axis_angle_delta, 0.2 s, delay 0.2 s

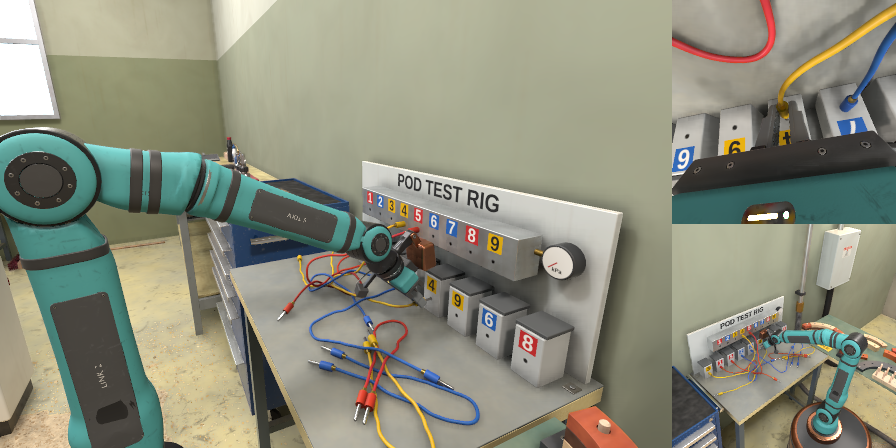R 651 -170 46, 59 -22 -77, 34 94 0, 14. Camera -60 -607 479, 68 68 -28, 70 -71 -2

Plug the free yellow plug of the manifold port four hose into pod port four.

position: 2.4 -0.8 0.0; rotation: -0.25 -0.97 0.06 1.3; gripper: 0.0
